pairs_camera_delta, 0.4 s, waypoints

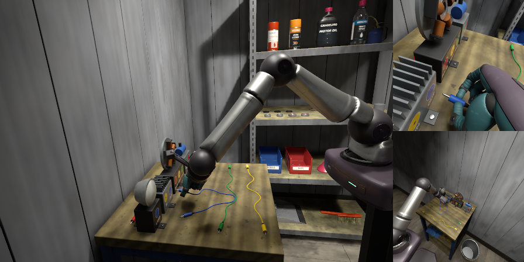R -47 228 865, -37 85 36, 23 -30 93, 0, tips 17 35 106, 19 54 109, 6 45 63, -10 43 56, -22 42 51. Base. Camera 498, -7 -96 -29

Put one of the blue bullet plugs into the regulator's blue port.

position x=-9 y=-2 z=+0 rotation rx=-2.1 ry=+2.1 rz=-10.5 thumb thumb_x=+3 thumb_y=+17 thumb_z=-12 index index_x=+5 index_y=-22 index_z=-17 middle middle_x=+0 middle_y=+0 middle_z=+0 ring ring_x=+0 ring_y=+0 ring_z=+0 little little_x=+1 little_y=-1 little_z=+1 | base forward=+0 left=-1 turn_left=+0.0
